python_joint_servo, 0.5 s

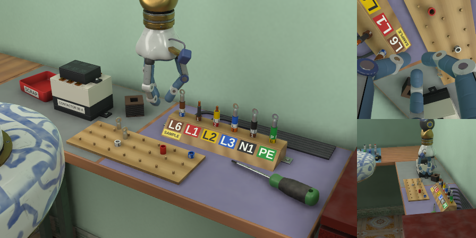R joints 12 39 19 109 -21 35 -112, 503 20 822, 0 0 -100, -66 75 0, 18, tips 0 -17 146, 14 8 146, -14 9 146. Torso joints 519. Base. Camera -151 -544 1243, 69 54 -48, 62 -78 1
arm.servo_j([0.217, 0.684, 0.330, 1.900, -0.359, 0.617, -1.956])
arm.gripper.move(0.018)
arm.move_thumb(0.000, -0.017, 0.146)
arm.move_index(0.014, 0.008, 0.146)
arm.move_middle(-0.014, 0.009, 0.146)
torso.move(0.519)
base.move(0.000, 0.000, 0.000)

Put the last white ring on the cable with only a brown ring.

arm.servo_j([0.092, 0.701, 0.303, 2.141, -0.535, 0.373, -1.978])
arm.move_index(0.015, 0.008, 0.146)
arm.move_middle(-0.015, 0.009, 0.146)
